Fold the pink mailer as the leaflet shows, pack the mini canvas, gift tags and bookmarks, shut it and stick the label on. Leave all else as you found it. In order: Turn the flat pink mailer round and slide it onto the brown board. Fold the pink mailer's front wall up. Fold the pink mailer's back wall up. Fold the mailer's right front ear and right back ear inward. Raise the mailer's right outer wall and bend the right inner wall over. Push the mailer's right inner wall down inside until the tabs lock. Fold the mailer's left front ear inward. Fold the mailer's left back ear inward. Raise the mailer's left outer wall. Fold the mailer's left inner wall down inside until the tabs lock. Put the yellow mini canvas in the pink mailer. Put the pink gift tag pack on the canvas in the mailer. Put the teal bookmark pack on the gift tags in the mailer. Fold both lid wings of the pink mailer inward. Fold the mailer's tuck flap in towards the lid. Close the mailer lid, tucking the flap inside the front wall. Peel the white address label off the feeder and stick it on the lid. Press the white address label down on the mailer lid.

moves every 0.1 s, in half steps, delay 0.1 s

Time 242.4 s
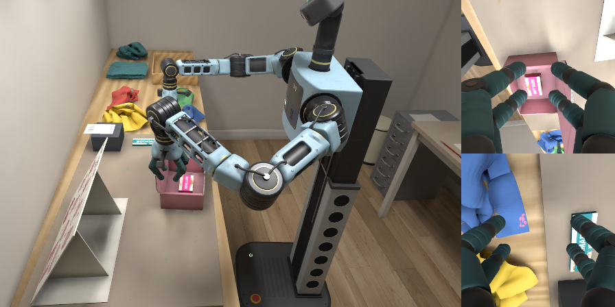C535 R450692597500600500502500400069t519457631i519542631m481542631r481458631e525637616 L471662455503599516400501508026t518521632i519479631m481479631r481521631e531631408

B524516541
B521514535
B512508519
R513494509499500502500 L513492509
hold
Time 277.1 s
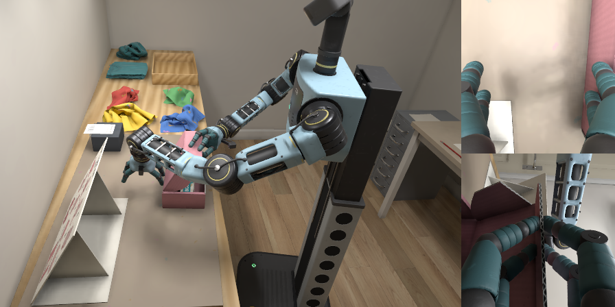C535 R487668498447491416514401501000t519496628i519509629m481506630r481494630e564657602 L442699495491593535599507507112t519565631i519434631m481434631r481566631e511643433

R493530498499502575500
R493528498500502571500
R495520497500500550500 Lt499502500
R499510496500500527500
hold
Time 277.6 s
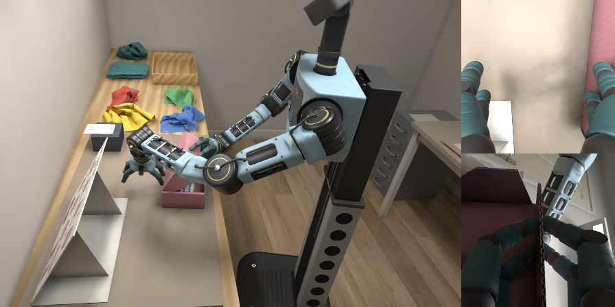C535 R485673498457467416557418503000t519496629i519509629m481506630r481494630e565666591 L442699495491593535599507507112t519566631i519434631m481434631r481566631e511643433

hold
hold
hold
R506492500503500474500
R513484500504500449500
R516480499502500429500
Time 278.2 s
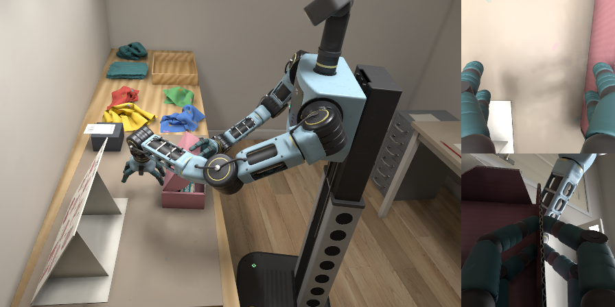C535 R486673498455469416553415502000t519496629i519509629m481506630r481494630e566665593 L442699495491593535599507507112t518567631i519434631m481434631r481566631e511643433

R518478499502500422500t500516491i500472481m500469478r500531478 Lt500500499
R514480498504500420500t500506497i500490495m500488494r500512494
R510480499503500418500t500499500i500501500m500501500r500499500
R506480498503500418500t500497500i500503500m500502500r500496500 Lt500501500
R504480499503498418500t500500499i500501500m500499499r500498500
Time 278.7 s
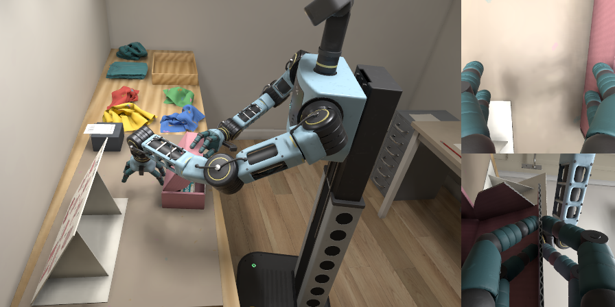C535 R488669498446496416506400500000t519495629i519510630m481509631r481494630e566658602 L442699495491593535599507507112t518566631i519434631m481434631r481565631e511643433

R504480499503498418500t500499500i500502500m500499499r500497500 Lt500500501
R504482499502500416500t500494500i500506500m500504499r500493500e428416532
R504484501502500416500t500478501i500519501m500518499r500480501e427414521
R506486500502498414500t500486501i500508501m500507499r500492501e431416514
R513486502501496412500t500482501i500516501m500516499r500484501
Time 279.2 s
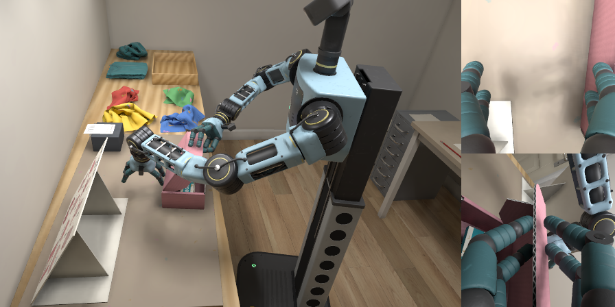C535 R488666498453529417449414499015t519486630i519516630m481517631r481486630e553643609 L442699495491593535599507507112t518566631i519434631m481434631r481566631e511643433

R519480507499496413500t500495501i500508501m500505500r500493500
R514452506506500419500t500485500i500519500m500515500r500482500
R506424505514504427500t500496500i500507500m500505500r500492500
R485420500534508440500t500491500i500509500m500509500r500489500
R467434495552510451500i500503500e401428439
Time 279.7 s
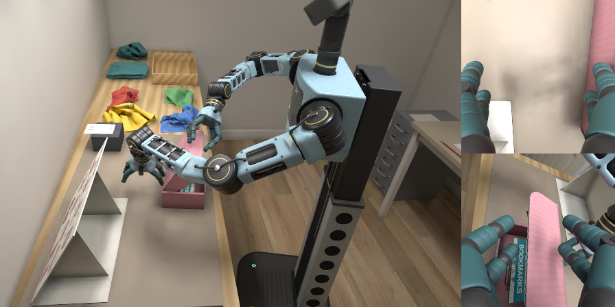C535 R490659500480555419408462497055t519465631i519536631m481534631r481467631e540627608 L442699495491593535599507507112t518566631i519434631m481434631r481566631e511643433

R450460492568512461500e386420410
R443482492578510469500t500501500i500499500m500499500r500501500
R441498492583510471500t500507499i500492499m500491499r500510499
R441506492586510475500t500503500i500497500m500498500r500503500
R441510492586510475500t500508499i500488498m500488498r500512498
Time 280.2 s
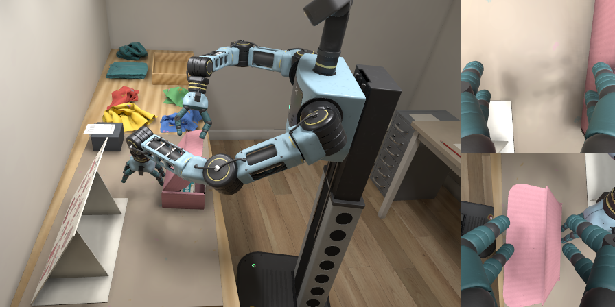C535 R481654500494587452401489492057t519464631i519537631m481536631r481464631e522614592 L442700495491593535599507507112t518566631i519434631m481434631r481566631e511643433

R445510491583508476500t500499500i500501500m500502500r500497500
R461506495560506484500
Rm500506501
hold
hold
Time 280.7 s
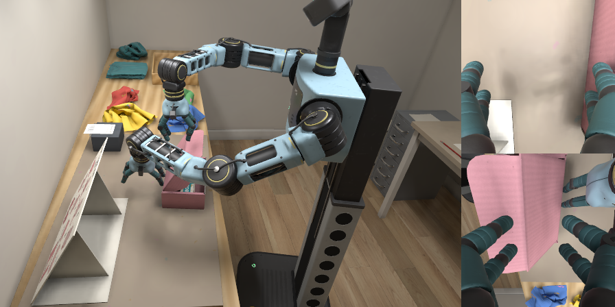C535 R471656499507600500400507496053t519466631i519534631m481534631r481466631e512604562 L442700494491593535600507507112t518566631i519434631m481434631r481566631e511643433

hold
R502500499500500500500
hold
hold
hold
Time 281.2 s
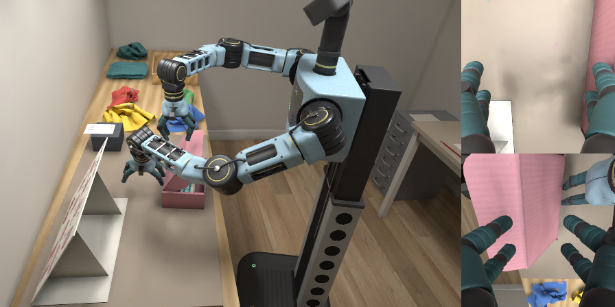C535 R471656499507600500400507496053t519465631i519535631m481535631r481465631e512604562 L442700494491593535600507507112t518566631i519434631m481434631r481566631e511643433

R527518498500500485500 L505498503
R549538496500500471500 L506498505
R562548497501500468500e498532494 L506498505
R558550500500500477500e500528506 L506498505
R552546501499500490500
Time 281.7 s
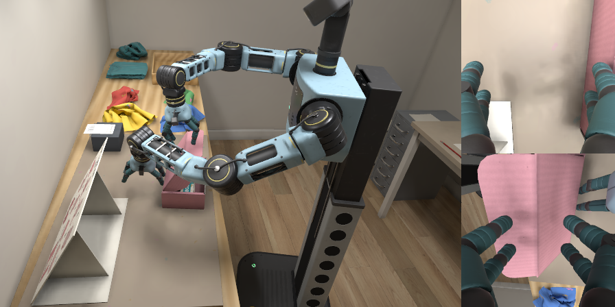C535 R477660499518598501402518497053t519465631i519535631m481535631r481465631e511608561 L442699495491593535599507507112t518566632i519434631m481434631r481565631e511643433

R546546501501500502500
R542542502499500519500 Lt500500499r500501500
R540540503499500532500 L504498501
R542538502499500540500
R542538502498500544500 Lr500502500
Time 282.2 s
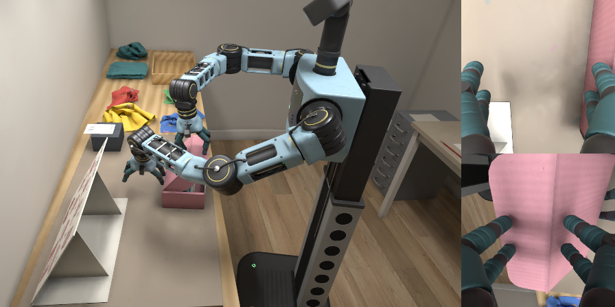C535 R487671499511599501401511497054t519465631i519535631m481535631r481465631e512611569 L442699495491593535600507507112t518565631i519434631m481434631r481565631e511643433

R540536501499500546500
R536536502497500547500t500499501 Lr500503499
R532536501499500546500e503496512
R525538501499500546500 Lt501501500
R515540500498500544500
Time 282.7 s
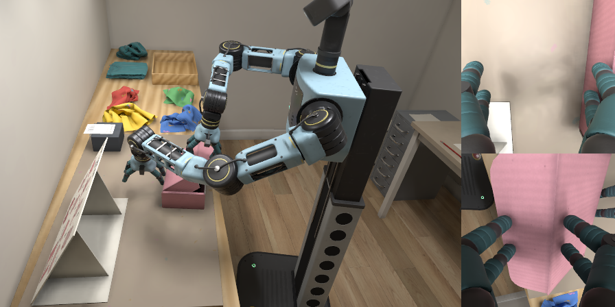C535 R492678499481598500402481497054t519464631i519535631m481535631r481465631e514611574 L442699495491593535600507507112t518565631i519434631m481434631r481565632e511643433

R500540500497500540500
R481534499499498517500 Lt500502500r500504498
R466526497500498494500
R458520498500500473500
R458516500499500463500t500501499
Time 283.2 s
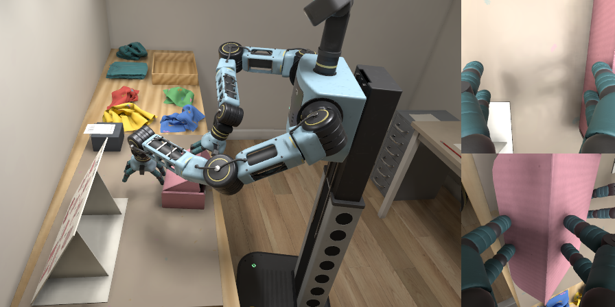C535 R491685499463593499407463497055t519463632i519535631m481535631r481464631e513613573 L442699495491593535599507507112t519566632i519434631m481434631r481565632e511643433

R471510500500500471500t500501499i500499500m500499500r500502500 Lr500505498
R483504499t500507499i500492499m500492499r500510499
Ri500491499m500491499r500513499 Lt500502499
R498502501499500496500
Ri500494500 Lr500505497
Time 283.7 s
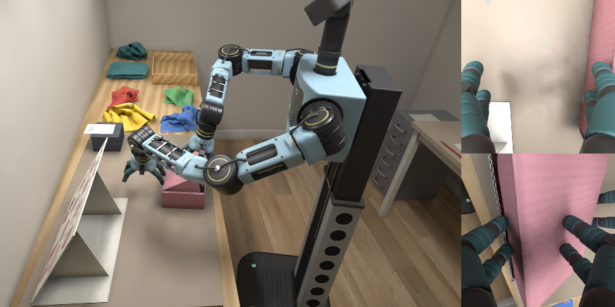C535 R486687499478598499402478497052t519464631i519532630m481532630r481464631e513615572 L442699495491593535599507507112t519566632i519434631m481434631r481565631e511643433

Rr500508499 Lr500505497
hold
R504504499500500500500r500507499 Lt499502499r500506498
R513514500500502508500t500501500i500497500m500497500r500504499e499498498
R523524501500502515500i500499500m500499500r500503499 Lt499502498
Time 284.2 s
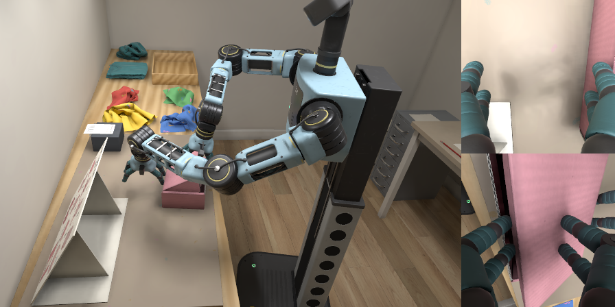C535 R486687499478597499403478497050t519466631i519531630m481532630r481466631e513615572 L442699495491593535599508507112t519566631i519434631m481434631r481565631e511643433

R528520502501502498500t500501500r500501500
R527510500501500475500t500499500i500501500m500501500r500499500 L504496499t500501499
R525504501501500460500t500497500i500501500m500501500r500497500 L491474496500502500500
R525506501501500460500t500495500i500504500m500504500r500495500 L474448491t501499501r500503499
R525524501500500479500t500491500i500511500m500510500r500491500 L476432469r500499500
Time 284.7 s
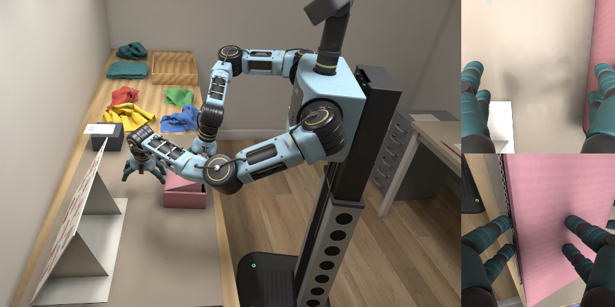C535 R490690499486599500401486498057t519463631i519537630m481538631r481464631e513615571 L441698495491593535600507506112t518568630i519434631m481434631r481570630e511643433

R525540501501500502500i500511500m500509500r500492500 L491430446r500496501
R521546500499500511500i500510500m500508500 L504432428r500496502
R515540500499500511500m500506500 L509438422
R506526498i500504501 L508456441
Rm500502501 Lr500499500
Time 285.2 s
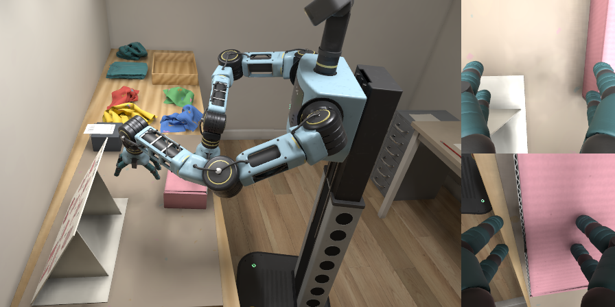C535 R494697499486599500401486498078t519455631i519549631m481548630r481455631e514620571 L440683482491593535600508506112t519567631i519434631m481434631r481567631e510638423

Ri500501501 L503490489
Ri500499501m500500501
R501504502
Ri500498500m500499500
Ri500497500m500498500
Ri500496500m500498500
Ri500496500m500497501 L501500502
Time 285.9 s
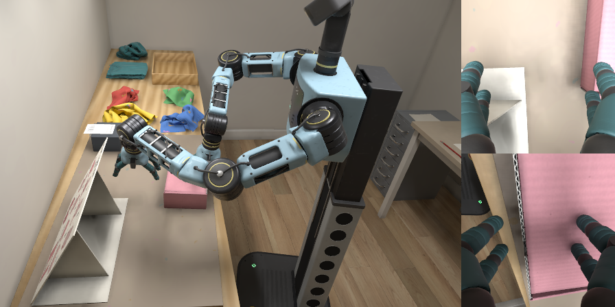C535 R493697499484599499401484498077t519455631i519548631m481547631r481455631e514620571 L440682481491593535600507506112t519567631i519434631m481434631r481566631e510638422

Ri500496500 L501500502
Ri500495500m500497501 L501500502
hold
Rm500496500
Ri500496500
Rm500496500
R504492501i500496501m500495501e498488501 L518490497
R504464501i500496501 L554472491
R502432506501500496500t500494500i500502501m500502501r500494500 L584454480e531510426
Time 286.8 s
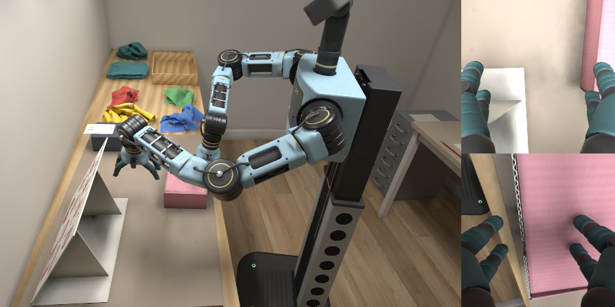C535 R493697499485599500401485498073t519455631i519544631m481545631r481455631e514619571 L441681481491593535600507506112t519567631i519434631m481434631r481566631e510638422

R496408516500500492500i500506500m500506500 L604444465e539506412
R493398527501500489500t500491500i500512500m500511500r500490500 L606448448496502499500e543498410
R488396537500500485500t500490500i500513499m500512499r500490500 L599458431490502495500
R483396542501500483500t500491500i500511499m500511499r500491500 L587466414484500494500
R482396545501500481500t500488500i500513500m500514500r500487500 L578472402481500491500
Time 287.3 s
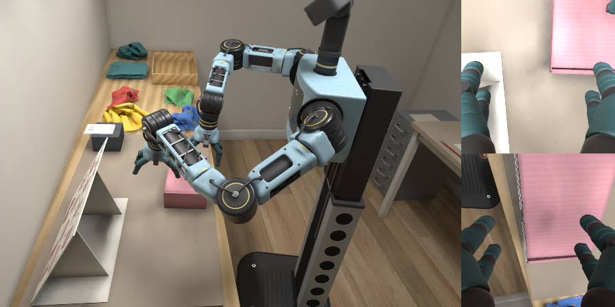C535 R492678503491600499400491498095t519444631i519554631m481554632r481445631e514611576 L460672471491594533600508506112t519567631i519434631m481434631r481566631e518639405

R485410540501500483500i500510500m500510500 L573478395479500492500
R491440528 L570478392479500492500
Rr500498500 L570480392477500492500
L570478390477500492500
L570480390477498492500
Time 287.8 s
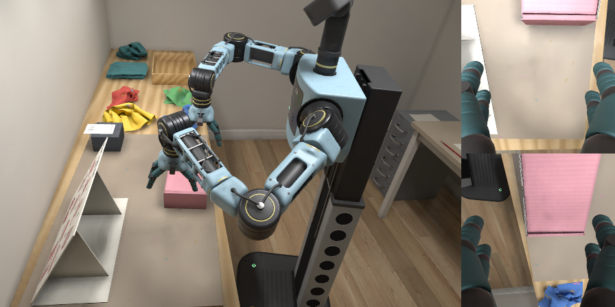C535 R490665509500600500400500498112t519434631i519566631m481566631r481434631e516605581 L475667450495598519600505505112t519567631i519434631m481434631r481566631e529634389

L570478390479498492500
L570478392479498492500
L570478392479500492500
L560482407481500493500
L541488440486500496500
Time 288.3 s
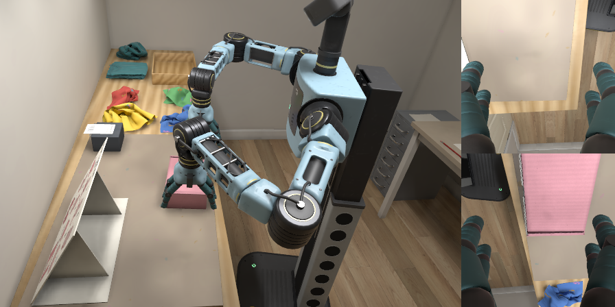C535 R489665509500600500400500498112t519434631i519566631m481566631r481434631e516605581 L489663427499600505600501506112t519567631i519434631m481434631r481566631e544623376

hold
hold
hold
L502498499
hold
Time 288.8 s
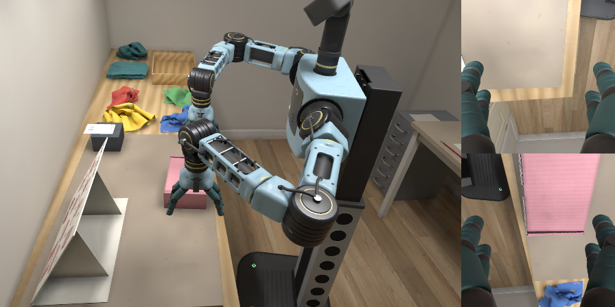C535 R489665509500600500400500498112t519434631i519566631m481566631r481434631e516605581 L492662422500600500600500506112t519567631i519434631m481434631r481566631e550617372

hold
hold
R503498503 L504498501
hold
hold
hold
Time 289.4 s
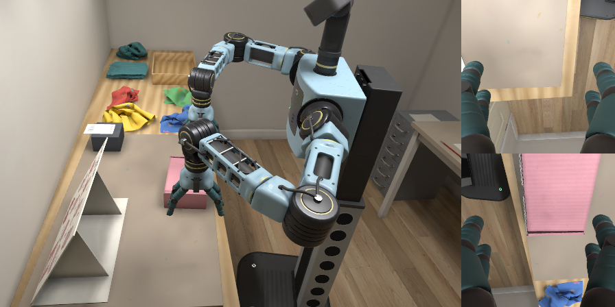C535 R489664509500600500400500498112t519434631i519566631m481566631r481434631e516605581 L493662421501600500600499506112t519567631i519434631m481434631r481566631e551617372

L502498501
B500496506
B501489518
B502481531
R502500508 B502474543
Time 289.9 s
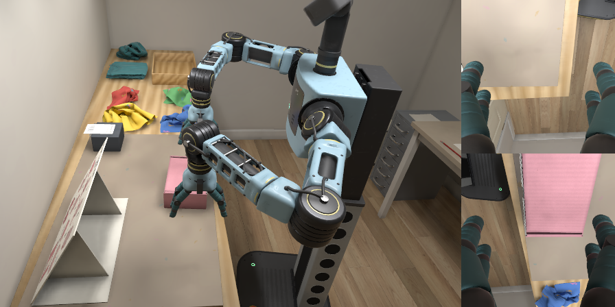C535 R489664508500600500400500493112t519434631i519566631m481566631r481434631e512605582 L497662420501600500599499511112t519567631i519434631m481434631r481566631e557617375

B503467554
B504462563
B504459569
B505457572
B505456573
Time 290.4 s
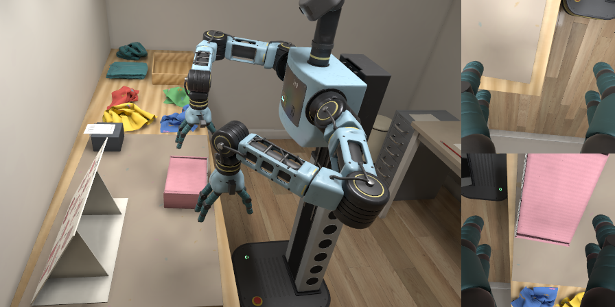C535 R487664505500600500404500472112t519434631i519566631m481566631r481434631e497605582 L514662421500600500595500532112t519567631i519434631m481434631r481566631e579617386

B505457572
B505460568
B504464561
B503470552
B502476541
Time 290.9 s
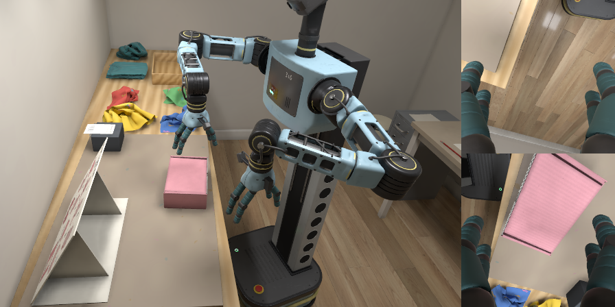C535 R486665500500600500415500448112t519434631i519566631m481566631r481434631e475605576 L533662425500600500584500555112t519567631i519434631m481434631r481566631e606617409

B501483528
B501491515
B499496508
B496494512
B492487525
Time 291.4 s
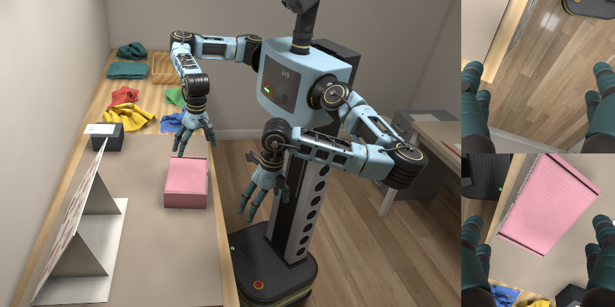C535 R486665497500600500419500441112t519434631i519566631m481566631r481434631e468605572 L540662427500600501578499562112t519567631i519434631m481434631r481566631e616617421

B489479539
B485473551
B483468560
B481464567
B480462572
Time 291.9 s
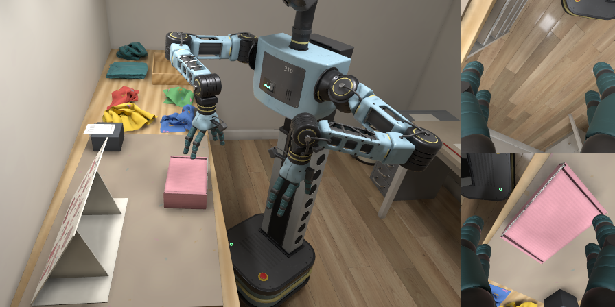C535 R495664498500600500431500428112t519434631i519566631m481566631r481434631e464605568 L560662438500600500567500575112t519567631i519434631m481434631r481566631e633617440

B480461574
B481462573
B481464569
B482467563
B485471555
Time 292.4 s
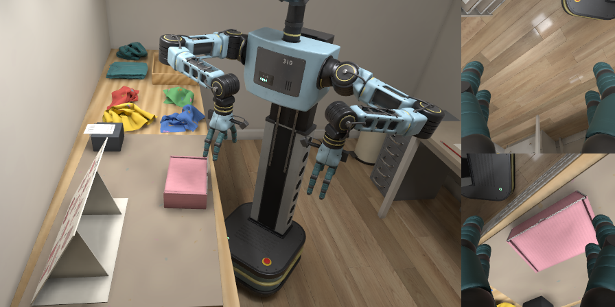C535 R510664500500600500455500411112t519434631i519566631m481566631r481434631e459605557 L589662462500600500542500591112t519567631i519434631m481434631r481566631e659617489

B488476545
B491483533
B494490520
hold
hold
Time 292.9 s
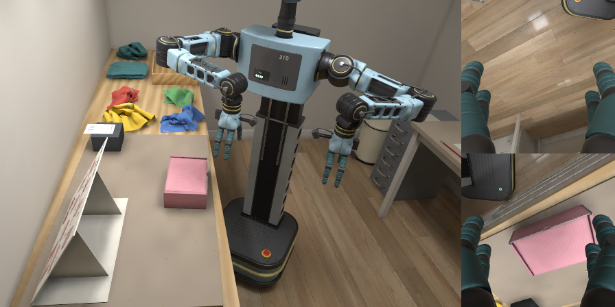C535 R514665502500600500465500406112t519434631i519566631m481566631r481434631e458605553 L597662472500600500532500595112t519567631i519434631m481434631r481566631e664617507

hold
hold
hold
hold
R499506504e502506499 L499504504e498508499
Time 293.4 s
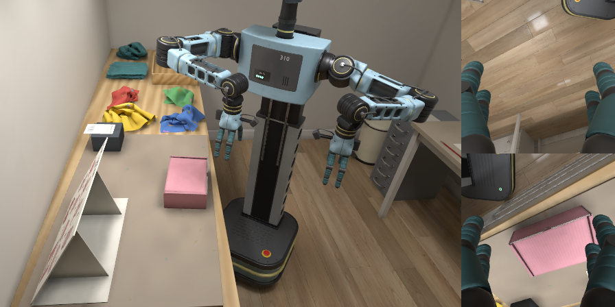C535 R514664502500600500465500406112t519434631i519566631m481566631r481434631e458605553 L598662472500600500532500595112t519567631i519434631m481434631r481566631e665617507

R501520502e502520499 L501518502e498522499
R501538502e502538499 L501538502e498540499
R499554502e500554500 L499554502e498554499
R499560502e500558500 L499560502e498556499
R499558502e500556500 L499558502e498554499
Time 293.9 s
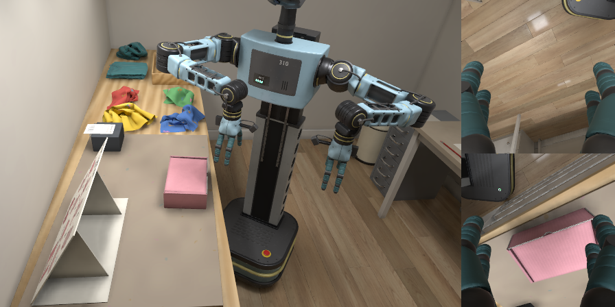C535 R514671502500600500465500406112t519434631i519566631m481566631r481434631e458610553 L598669472500600501532499595112t519567631i519434631m481434631r481566631e665621508

R499554502e502552499 L499554502e499552498
R499552502e500554500 L499552502e499554498
R499548502e500554500 L499546502e499558498
R499534502e500546500 L499534504e497552497
R499518502e500528500
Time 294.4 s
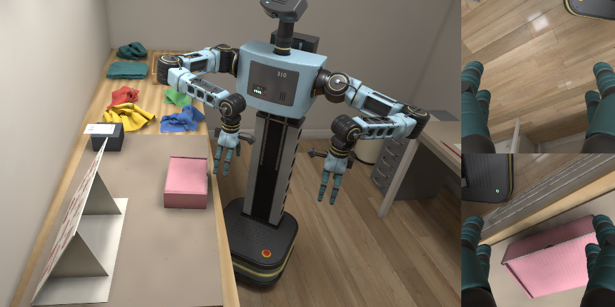C535 R514683502500600500465500406112t519434631i519566631m481566631r481434631e458623553 L598680472500600501532500595112t519567631i519434631m481434631r481566631e665634508

Re500512500
hold
L501500502
hold
hold
R456496515500508500500
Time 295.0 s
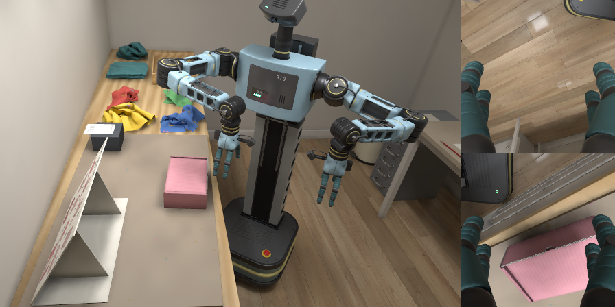C535 R514684502500600500465500406112t519434631i519566631m481566631r481434631e458624553 L598681472500600501532499595112t519567631i519434631m481434631r481566631e665636508

R412492526501518498500
R377490534501524498500
R365490537503526495500
R364490540503526497500e445494591
R363490538503526497500
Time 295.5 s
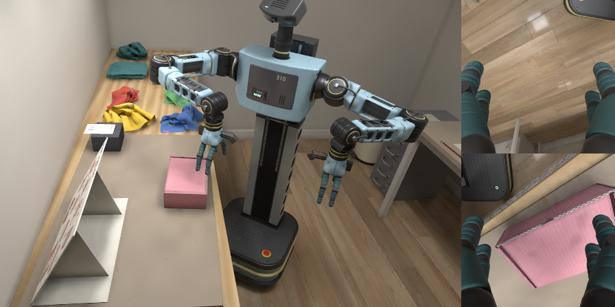C535 R498683506502600501455501411112t519434631i519566631m481566631r481434631e448625565 L598681472500600501532499595112t519567631i519434631m481434631r481566631e665636508

R365488537503526497500
R363488538503528497500
R364488540504528499500
R363490538504528499500
R363490538504526499500e486500560
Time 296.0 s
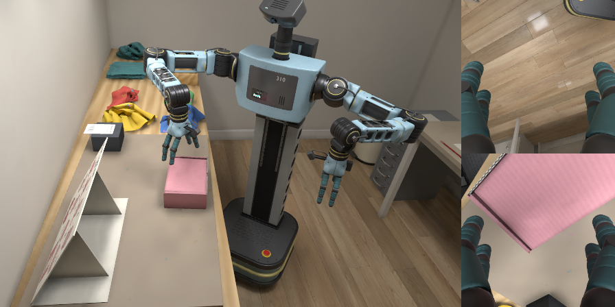C535 R470681513505600502439505421112t519434631i519566631m481566631r481434631e440625583 L598681472500600501532499595112t519567631i519434631m481434631r481566631e665637507

R363490538503526497500e490494553
R363488538503526497500e493496548
R364488540504528499500
R364488542502528499500
R367490545502528499500
